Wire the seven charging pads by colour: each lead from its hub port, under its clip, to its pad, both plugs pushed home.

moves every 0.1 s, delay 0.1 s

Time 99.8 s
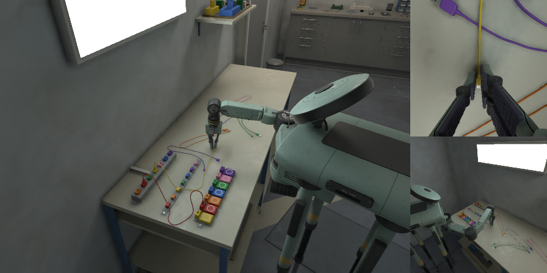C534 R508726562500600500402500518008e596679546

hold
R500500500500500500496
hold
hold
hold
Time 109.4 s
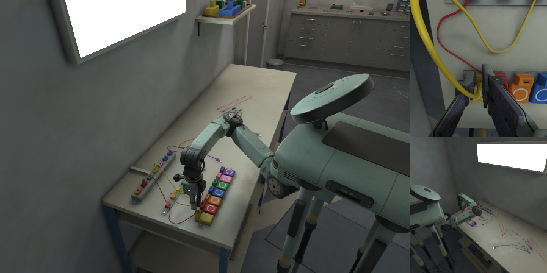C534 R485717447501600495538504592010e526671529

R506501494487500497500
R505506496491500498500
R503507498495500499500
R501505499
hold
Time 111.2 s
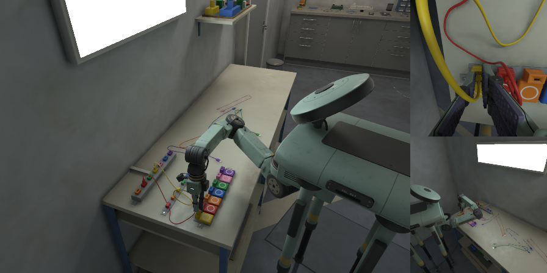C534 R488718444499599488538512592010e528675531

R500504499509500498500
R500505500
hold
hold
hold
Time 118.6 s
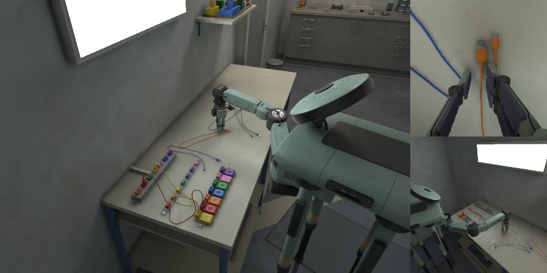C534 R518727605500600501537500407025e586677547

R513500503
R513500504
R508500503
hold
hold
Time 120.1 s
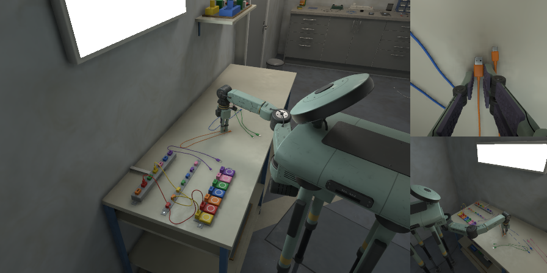C534 R523728607500600500537500407015e590678546

R501476496
R501466494
R501461493500499501500
R500458492501496502500
R500458491503494503500
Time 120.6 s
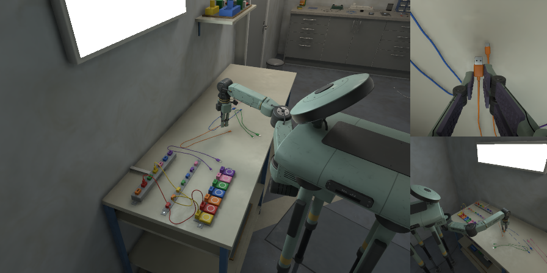C534 R524715604499600501538501407015e590671545

R497452488506490505500
R494446485508486506500
R492445484511482507500e515482489
R491446483513480508500
R491446483514479508500
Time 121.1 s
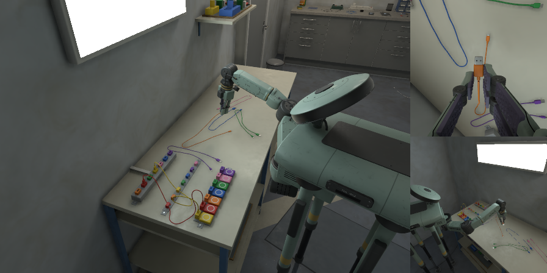C534 R521689598489599512555516418015e596660539

R491447483514480506500
R490447483515481505500
R490446483516481505500e506495496
R492447483517481505500e505499498
R494449483517481504500e505497496
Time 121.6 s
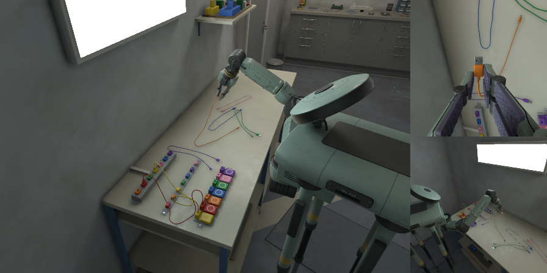C534 R517659588470590531577543452015e603653534

R497449481517481504500e503500499
R501451482516481504500e504502500
R504454483516481503500e507500497
R506456482517482503500e509498495
R508458481517482504500
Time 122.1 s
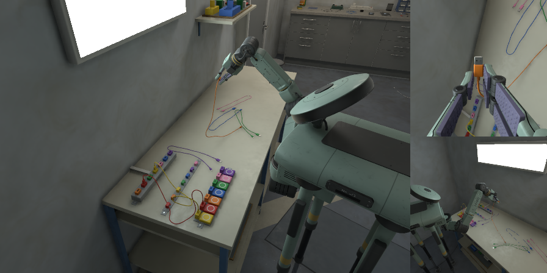C534 R516632579450575543583556497015e605652532

R510459482516482504500e505505501
R512461483516483503500e500508505
R513464483517484503500e502506503
R514464482518484504500e506503499
R515462482518485504500e506501498
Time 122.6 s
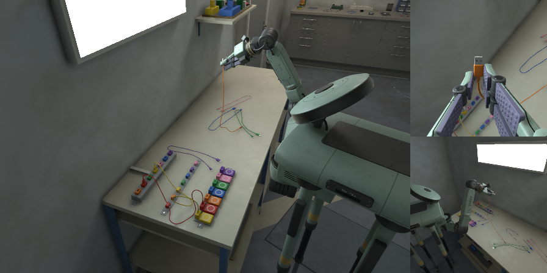C534 R521611569432557545573555541015e608654532

R515463482518487504500
R514463482520487504500
R515463482521488504500
R515463482521489504500
R515462481522490504500
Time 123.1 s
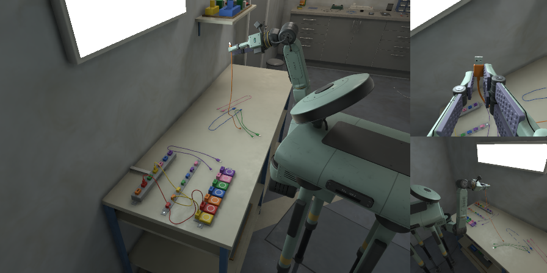C534 R530591559417536543555538574015e611654531

R515463482521492505500
R514464483521493505500
R512467485520494504500
R509475488515496503500e496498500
R507483492510498503500
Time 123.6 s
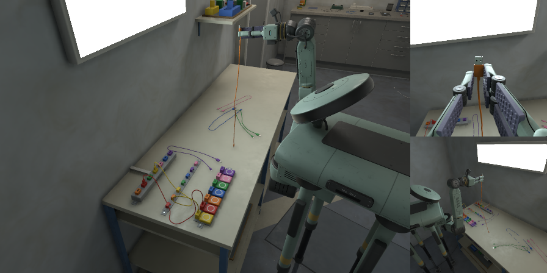C534 R538571549409513539540508591015e612651529

R503492496505499502500
hold
hold
R500500501500500500500
hold
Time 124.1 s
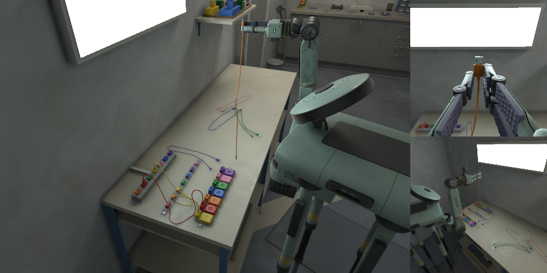C534 R539566547408507538538501592015e611651529

hold
hold
hold
hold
hold
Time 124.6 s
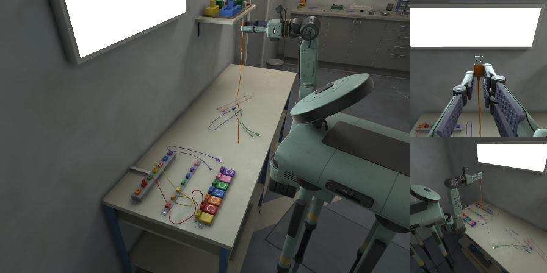C534 R539566547408507538538501592015e611651529

R494509494499500497500
R488519487498500494500
R480529480496500490500
R476536475495500488500
R473541472495500486500e495499501
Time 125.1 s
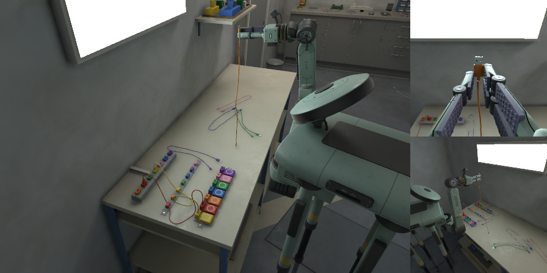C534 R535574542409516538538500592015e612651529

R472543471494499486500e487499505
R472543471495499485500e485497505
R472544470496498484500
R473543470498497484500
R474543470499495484500
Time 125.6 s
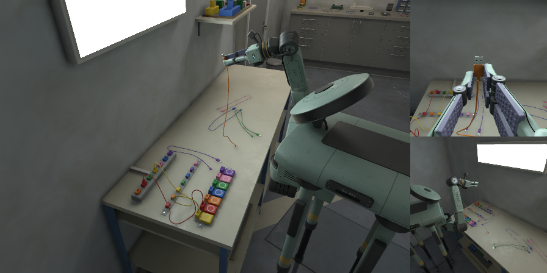C534 R520597527416542534537498593015e607650531

R474542470501493483500
R474543470502491482500
R475543470504489482500
R476543469505487483500e474496504
R477542470505485483500
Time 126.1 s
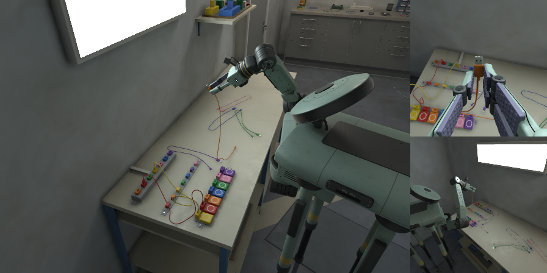C534 R505620510429566526522485596015e598646531

R476543469504484483500e463501507
R475542470502485484500e461501506
R473543470501486484500e462499502
R472543472500489484500e463496498
R472542473498492485500e462496496
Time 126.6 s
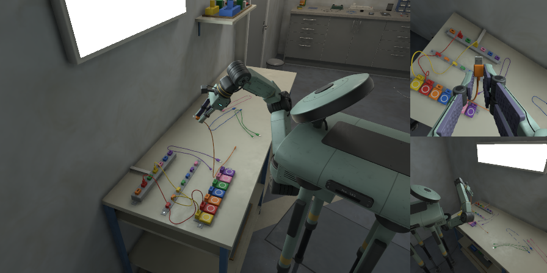C534 R492643494447584514489477597015e579646533

R470541475496495486500e452505498
R468541476496498485500e445509496
R466542477495502485500e447507491
R466540478495505486500e445513489
R465540478495507486500e443516486
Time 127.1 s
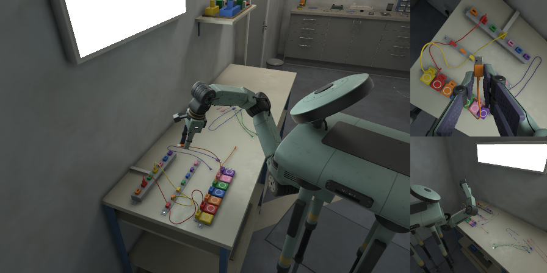C534 R475666480473596506477488597015e554647530

R464539478496508486500e448513481
R465536479496509487500
R466533479496510489500
R466530480497513491500
R465528480498515492500
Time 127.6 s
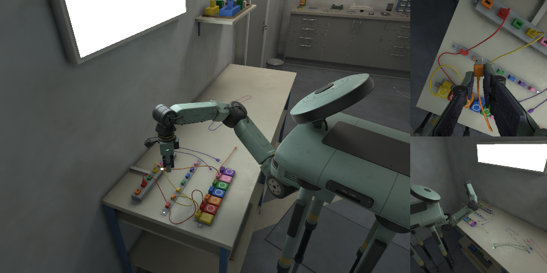C534 R457687468499600500491500600015e526654519

R465527480498516492500
R466527482498517493500
R470529489499518494500
R474531497500517494500e480514480
R479532506500515495500
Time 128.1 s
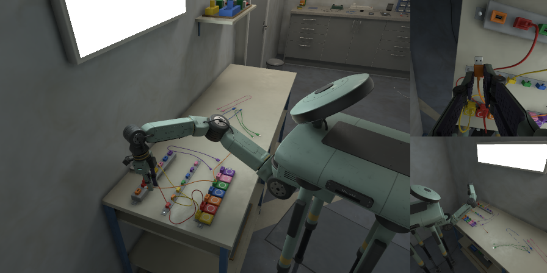C534 R439702458515599495520502598015e508662504

R485530513500512496500
R493521518500508498500
R498512519
R500504513
R500501505500500500500
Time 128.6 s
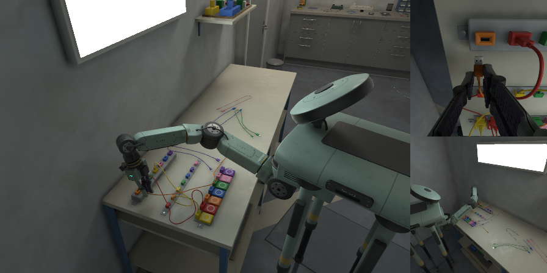C534 R433715465521597492538500593015e504668502

hold
hold
hold
hold
hold
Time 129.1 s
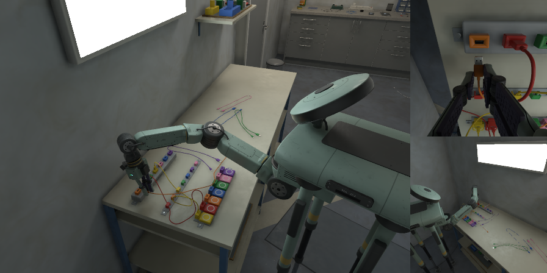C534 R433716466521597492538500593015e504668503

hold
hold
hold
hold
hold
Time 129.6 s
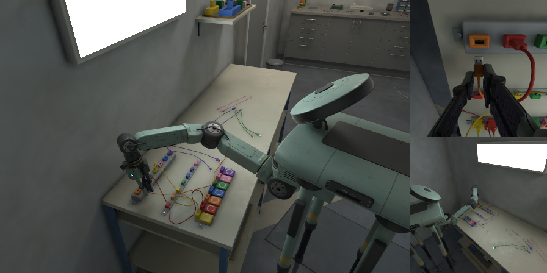C534 R433716466521597492538500593015e504668503

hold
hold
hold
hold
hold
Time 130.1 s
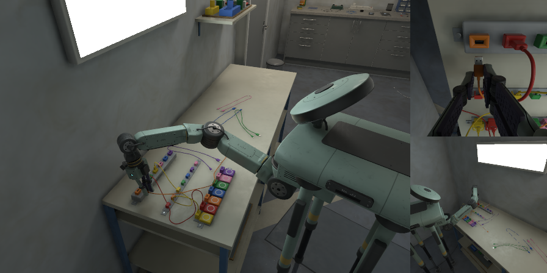C534 R433716466521597492538500593015e504668503

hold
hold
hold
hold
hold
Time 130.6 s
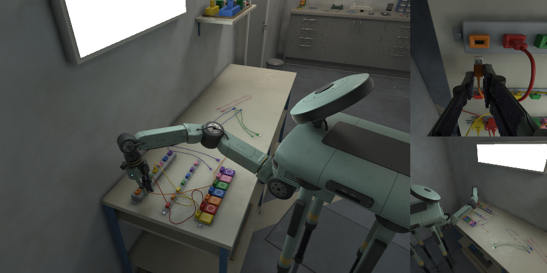C534 R433716466521597492538500593015e504668503

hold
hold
R497505502
R494510503
R493508503
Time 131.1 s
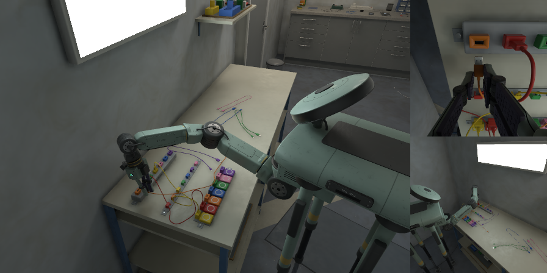C534 R432716466521598492538500593015e504669502

R494503503
R496498502500500502500
R497496501501500503500
R496493502502500505500
R495491502503500506500
